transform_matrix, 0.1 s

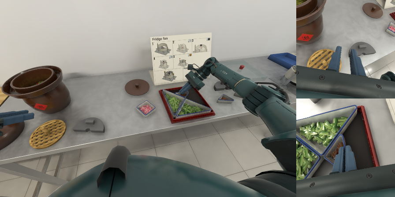R 560 -326 40, 0 63 -78, 100 1 0, 2. L 422 338 189, 65 -45 -62, -57 -82 0, 21. Base. Camera 108 -17 509, 68 -15 -72, -22 -98 0
right matrix: -0.006 1.000 -0.004 0.560 0.778 0.007 0.628 -0.326 0.628 0.001 -0.778 0.040; gripper: 0.002
left matrix: 0.505 -0.573 0.646 0.422 -0.357 -0.820 -0.448 0.338 0.786 -0.005 -0.619 0.189; gripper: 0.021
base: 0.000 0.000 0.000

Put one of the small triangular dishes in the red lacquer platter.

right matrix: -0.006 1.000 -0.004 0.560 0.778 0.007 0.628 -0.325 0.628 0.001 -0.778 0.039; gripper: 0.013
